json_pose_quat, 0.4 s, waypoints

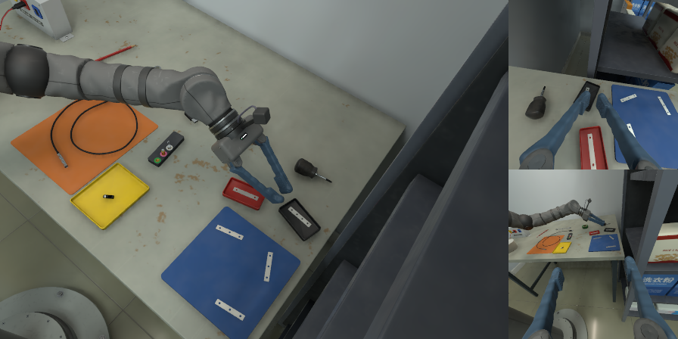R 408 -245 209, 47 80 -38, 86 -51 0, 124. L 776 198 77, 62 -54 -56, -66 -75 -1, 14. Camera 645 -156 701, 11 55 -83, 99 -7 9
{"right": {"position": [0.408, -0.245, 0.209], "rotation": [0.277, -0.720, -0.410, -0.486], "gripper": 0.124}, "left": {"position": [0.776, 0.198, 0.077], "rotation": [0.161, 0.826, -0.314, 0.440], "gripper": 0.014}}

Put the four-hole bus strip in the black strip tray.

{"right": {"position": [0.408, -0.244, 0.209], "rotation": [0.276, -0.721, -0.410, -0.486]}, "left": {"position": [0.689, 0.205, 0.126], "rotation": [0.168, 0.825, -0.314, 0.439], "gripper": 0.080}}
